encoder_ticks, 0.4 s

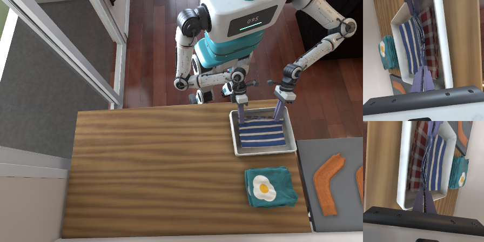R joints 16 18 -54 123 -13 -96 -23, 446 -94 855, 67 -7 -74, 71 -22 67, 4. L joints 58 44 -88 117 24 -57 -22, 500 84 856, 59 -31 -74, -72 22 -66, 5. Torso joints 396. Base. Camera 670 -442 1899, -31 4 -95, 33 94 -7
2231,2257,1433,3442,1895,954,1791,4,2709,2553,1046,3381,2326,1403,1798,5,396,0,0,2048

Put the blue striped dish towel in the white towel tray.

2212,2259,1420,3434,1884,967,1805,5,2689,2562,1038,3380,2310,1419,1801,5,396,0,0,2048
